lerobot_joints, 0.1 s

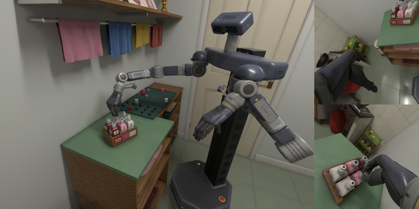R joints 27 80 -82 47 107 -59 -50, 666 -133 164, 4 5 -100, 50 86 6, 3, tips 15 37 124, 24 53 125, 6 57 124, -10 43 56, -22 41 51. L joints 100 63 -54 144 79 -102 28, 293 294 264, 0 0 -100, -100 0 0, 96, tips 15 12 123, 21 -106 124, 4 -106 125, -13 -107 122, -28 -104 102. Torso joints 578. Base. Camera 677 764 678, -27 -85 -45, -96 28 4
{"right_j1.pos": 27.3, "right_j2.pos": 80.2, "right_j3.pos": -81.9, "right_j4.pos": 46.5, "right_j5.pos": 106.6, "right_j6.pos": -59.3, "right_j7.pos": -49.9, "right_grip.pos": 3, "right_thumb_x.pos": 15.1, "right_thumb_y.pos": 37.3, "right_thumb_z.pos": 124.0, "right_index_x.pos": 23.5, "right_index_y.pos": 53.3, "right_index_z.pos": 125.4, "right_middle_x.pos": 6.0, "right_middle_y.pos": 56.6, "right_middle_z.pos": 124.5, "right_ring_x.pos": -10.1, "right_ring_y.pos": 43.2, "right_ring_z.pos": 55.7, "right_little_x.pos": -21.7, "right_little_y.pos": 41.4, "right_little_z.pos": 51.0, "left_j1.pos": 100.3, "left_j2.pos": 62.7, "left_j3.pos": -53.6, "left_j4.pos": 143.8, "left_j5.pos": 79.3, "left_j6.pos": -101.7, "left_j7.pos": 28.2, "left_grip.pos": 100, "left_thumb_x.pos": 15.1, "left_thumb_y.pos": 12.0, "left_thumb_z.pos": 123.1, "left_index_x.pos": 21.1, "left_index_y.pos": -105.7, "left_index_z.pos": 124.2, "left_middle_x.pos": 4.0, "left_middle_y.pos": -106.2, "left_middle_z.pos": 125.3, "left_ring_x.pos": -12.5, "left_ring_y.pos": -106.9, "left_ring_z.pos": 121.5, "left_little_x.pos": -28.1, "left_little_y.pos": -104.4, "left_little_z.pos": 102.2, "t1.pos": 578.4, "forward.pos": 0.0, "left.pos": 0.0, "turn_left.pos": 0.0}

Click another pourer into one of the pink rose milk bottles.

{"right_j1.pos": 27.3, "right_j2.pos": 80.1, "right_j3.pos": -82.0, "right_j4.pos": 46.4, "right_j5.pos": 106.6, "right_j6.pos": -59.4, "right_j7.pos": -50.1, "right_grip.pos": 1, "right_thumb_x.pos": 15.7, "right_thumb_y.pos": 43.8, "right_thumb_z.pos": 122.0, "right_index_x.pos": 23.1, "right_index_y.pos": 49.8, "right_index_z.pos": 123.9, "right_middle_x.pos": 6.0, "right_middle_y.pos": 53.1, "right_middle_z.pos": 123.0, "right_ring_x.pos": -10.4, "right_ring_y.pos": 42.7, "right_ring_z.pos": 55.9, "right_little_x.pos": -21.3, "right_little_y.pos": 41.4, "right_little_z.pos": 51.1, "left_j1.pos": 100.2, "left_j2.pos": 62.7, "left_j3.pos": -53.7, "left_j4.pos": 143.8, "left_j5.pos": 79.2, "left_j6.pos": -101.7, "left_j7.pos": 28.2, "left_grip.pos": 100, "left_thumb_x.pos": 15.1, "left_thumb_y.pos": 12.0, "left_thumb_z.pos": 123.1, "left_index_x.pos": 21.1, "left_index_y.pos": -105.7, "left_index_z.pos": 124.2, "left_middle_x.pos": 4.0, "left_middle_y.pos": -106.2, "left_middle_z.pos": 125.3, "left_ring_x.pos": -12.5, "left_ring_y.pos": -106.9, "left_ring_z.pos": 121.5, "left_little_x.pos": -28.1, "left_little_y.pos": -104.4, "left_little_z.pos": 102.2, "t1.pos": 578.5, "forward.pos": -0.1, "left.pos": -0.1, "turn_left.pos": 0.0}
